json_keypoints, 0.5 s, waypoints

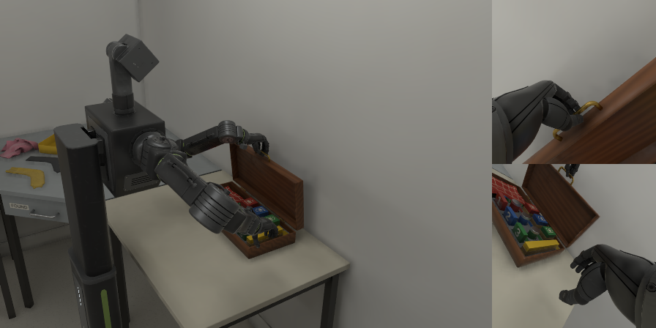R 381 -306 162, 23 8 -97, 90 36 24, 44, tips 12 11 105, 18 68 105, 3 68 105, -10 68 103, -23 69 92. L 623 35 293, 42 -1 -91, -91 3 -42, 2, tips 13 -32 104, 18 -47 105, 4 -47 105, -11 -48 102, -23 -44 92. Base. Camera -394 -1358 1048, 50 75 -42, 84 -55 2
{"right": {"points": [353.6, -316.1, 278.7, 352.3, -317.8, 154.6, 409.7, -294.9, 170.0], "thumb": [12.4, 11.4, 104.6], "index": [18.0, 67.6, 105.3], "middle": [3.1, 67.7, 105.3], "ring": [-10.3, 67.7, 102.5], "little": [-22.7, 69.4, 91.6]}, "left": {"points": [571.9, 37.0, 401.9, 612.5, 35.5, 288.4, 632.6, 35.0, 297.8], "thumb": [12.8, -32.2, 104.1], "index": [18.0, -46.9, 105.3], "middle": [3.7, -47.2, 105.2], "ring": [-10.6, -48.3, 102.1], "little": [-23.2, -43.5, 92.0]}, "base": [0.0, 0.0, 0.000]}

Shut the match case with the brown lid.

{"right": {"points": [352.5, -316.5, 278.7, 351.5, -318.1, 154.6, 408.4, -295.4, 169.9], "thumb": [12.2, 12.0, 104.6], "index": [18.0, 67.8, 105.4], "middle": [3.1, 67.5, 105.3], "ring": [-10.3, 67.9, 102.5]}, "left": {"points": [508.6, 39.3, 390.7, 557.8, 37.2, 280.8, 575.3, 36.7, 290.5], "thumb": [13.3, -45.5, 99.0], "index": [17.4, -43.1, 104.0], "middle": [3.9, -43.2, 102.9], "ring": [-10.6, -46.8, 101.3], "little": [-23.5, -43.8, 91.8]}, "base": [0.1, -0.8, 0.000]}
